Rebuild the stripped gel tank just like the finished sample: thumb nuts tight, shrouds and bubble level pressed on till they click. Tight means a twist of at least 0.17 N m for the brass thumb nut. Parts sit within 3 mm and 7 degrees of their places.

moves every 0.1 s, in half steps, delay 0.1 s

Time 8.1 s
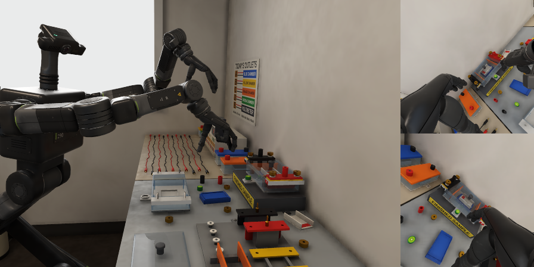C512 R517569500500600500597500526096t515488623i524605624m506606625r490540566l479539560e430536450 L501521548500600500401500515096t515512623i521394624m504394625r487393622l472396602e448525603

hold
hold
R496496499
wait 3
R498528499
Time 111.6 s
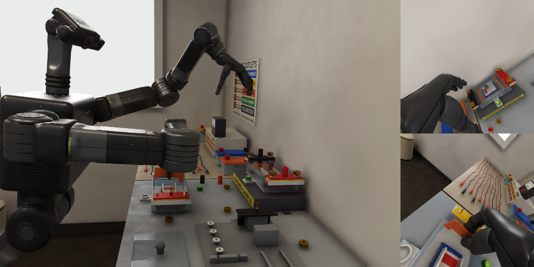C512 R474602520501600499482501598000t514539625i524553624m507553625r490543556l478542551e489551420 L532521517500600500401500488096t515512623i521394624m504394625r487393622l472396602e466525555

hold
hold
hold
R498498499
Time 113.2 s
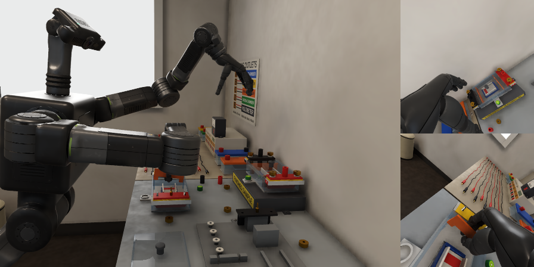C512 R474605520501600498482502598001t515539624i524557625m506554624r490541561l479540555e489552420 L532521517500600500401500488096t515512623i521394624m504394625r487393622l472396602e466525555

R498498501i500502500m501509501r500500502
Rm501509502r500500502
Rm501510502r500500502
Rm501511503r500500502
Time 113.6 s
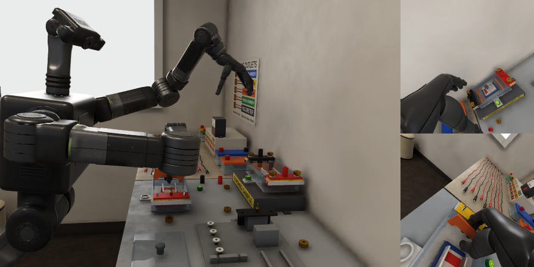C512 R474605520501600498482502598011t515532625i524561625m506557623r490541564l479539559e489552420 L532521517500600500401500488096t515512623i521394624m504394625r487393622l472396602e466525555

R497494503m501511503r500500502
R497472503m500512504r500499502e502478501
R497450503m500512504r500499502
R497454503r500499501
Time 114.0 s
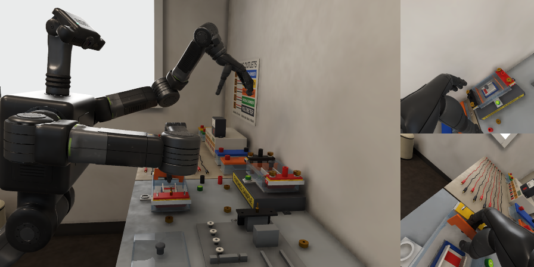C512 R474603520501600499482502598014t515532625i524562625m507562625r490541566l479539559e489551420 L532521517500600500401500488096t515512623i521394624m504394625r487393622l472396602e466525555

Rm500498499
R497494497m500493498r500500499
Rm500493498
hold
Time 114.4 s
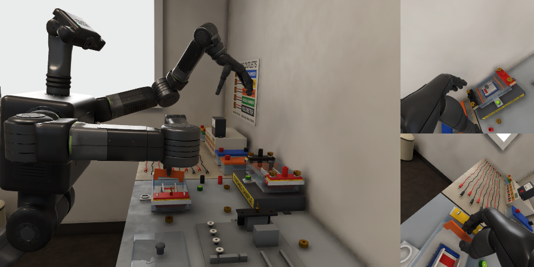C512 R473598520501600498482502598017t515532625i524562625m506566626r490540567l479539559e490548421 L532521518500600500401500488096t515512623i521394624m504394625r487393622l472396602e466525555

hold
R502468493500506500500t500497500i500503500m500502500
R508440490500512500500t500491500i500508500m500508500
R517432479500524500500t500486500i500514500m500513500
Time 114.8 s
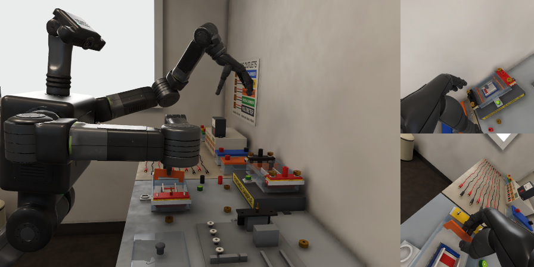C512 R474596520501600498483502599016t515532625i524562625m506563625r490540566l479539559e490547420 L532521518500600500401500488096t515512623i521394624m504394625r487393622l472396602e466525555

R525448470500536500500t500483500i500517500m500516500
R532470464500542500500t500486500i500514500m500514500
R534484464500544500500
R534496464500544500500e500478469
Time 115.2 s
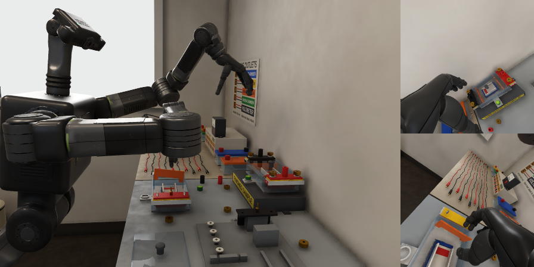C512 R478586515500600498504502600050t515515625i524580625m506579625r490540566l479539559e490539415 L532521517500600500401500488096t515512623i521394624m504394625r487393622l472396602e466525555

R532498464499544498500
R532498464499544498500
R532498464500544500500
R532498464500544500500
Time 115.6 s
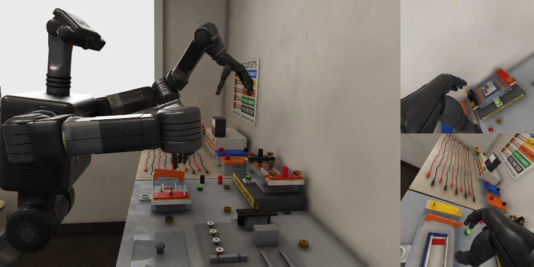C512 R485586509500600498532502595057t515511625i524583625m506583625r490540566l479539559e490536408 L532521517500600500401500488096t515512623i521394624m504394625r487393622l472396602e466525555

R532498464500544500500
R532498464500542500500
R532498464500544500500
R532498464499544498500
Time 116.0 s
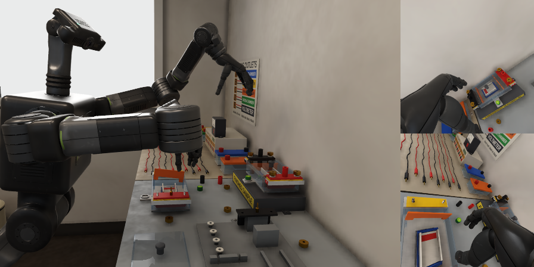C512 R491586502499600498558502581057t515511625i524583625m506583625r490540566l479539559e490535404 L532521517500600500401500488096t515512623i521394624m504394625r487393622l472396602e466525555

R532498466499544498500e498486492
R532498464500542500500
R532496464500542500500
R530498465500544500500
